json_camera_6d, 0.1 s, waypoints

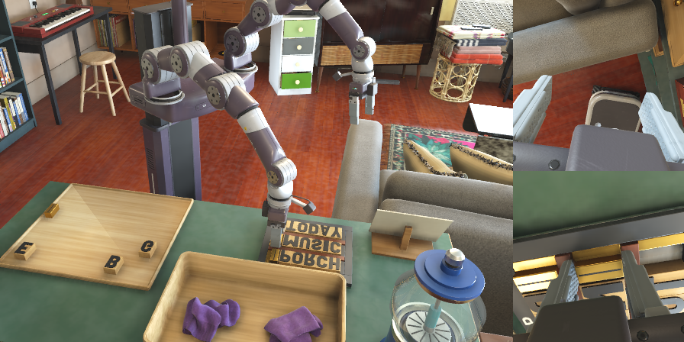R 60 192 1297, -3 84 54, 19 -52 83, 48. L 356 -187 1498, 9 89 45, -64 40 -66, 94. Base. Camera 895, 3 -84 -54
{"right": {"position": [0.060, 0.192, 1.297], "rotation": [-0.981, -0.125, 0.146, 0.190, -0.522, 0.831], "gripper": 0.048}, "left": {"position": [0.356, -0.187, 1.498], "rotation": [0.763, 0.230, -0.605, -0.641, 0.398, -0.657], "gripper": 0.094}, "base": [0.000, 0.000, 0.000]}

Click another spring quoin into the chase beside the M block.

{"right": {"position": [0.061, 0.191, 1.296], "rotation": [-0.981, -0.130, 0.142, 0.190, -0.516, 0.836], "gripper": 0.053}, "left": {"position": [0.356, -0.188, 1.499], "rotation": [0.762, 0.228, -0.606, -0.641, 0.398, -0.657], "gripper": 0.094}, "base": [-0.001, -0.001, 0.000]}
